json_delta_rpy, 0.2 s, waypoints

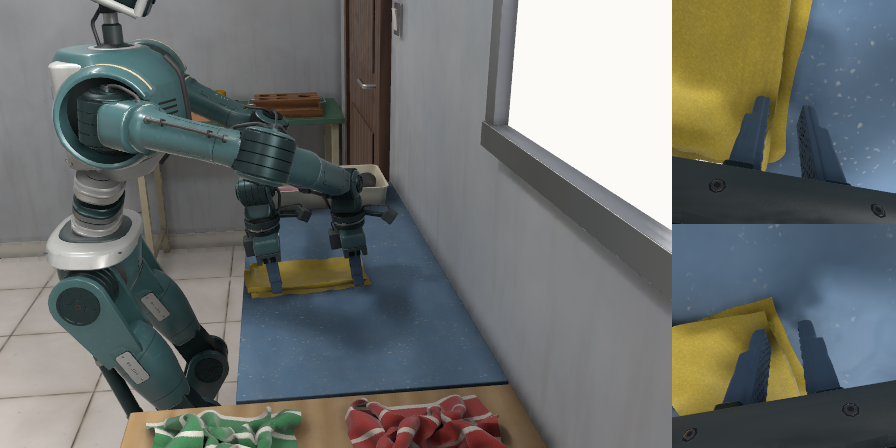R 491 -149 826, 13 3 -99, 0 -100 -3, 24. L 323 -163 828, 15 2 -99, 0 -100 -2, 24. Base. Camera 324 -1369 1428, 9 93 -37, 99 -11 -2

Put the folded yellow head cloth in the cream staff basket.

{"right": {"position": {"x": -0.3, "y": -2.5, "z": -4.3}, "rotation": {"roll": -1.5, "pitch": -0.1, "yaw": -0.2}}, "left": {"position": {"x": 0.2, "y": -3.2, "z": -4.4}, "rotation": {"roll": -1.2, "pitch": 0.1, "yaw": -0.4}}}
